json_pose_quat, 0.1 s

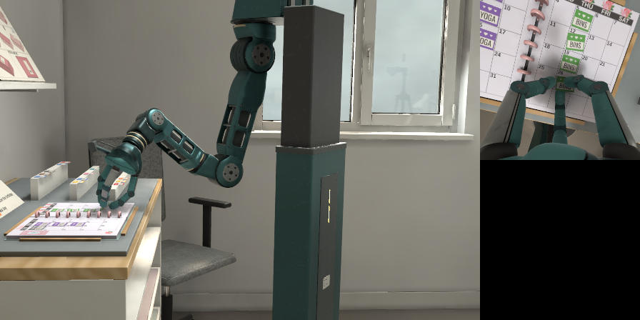R 277 391 908, 30 27 -91, 41 -90 -13, 18, tips 0 -17 152, 15 9 152, -15 9 153. Base. Camera -799 1478 1205, 52 -84 -12, -85 -53 2
{"arm": {"position": [0.277, 0.391, 0.908], "rotation": [0.106, -0.959, -0.195, -0.178], "gripper": 0.018, "thumb": [0.000, -0.017, 0.152], "index": [0.015, 0.009, 0.152], "middle": [-0.015, 0.009, 0.153]}, "base": [0.000, 0.000, 0.000]}

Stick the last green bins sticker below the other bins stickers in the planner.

{"arm": {"position": [0.276, 0.390, 0.902], "rotation": [0.062, -0.972, -0.198, -0.107], "middle": [-0.014, 0.009, 0.152]}}
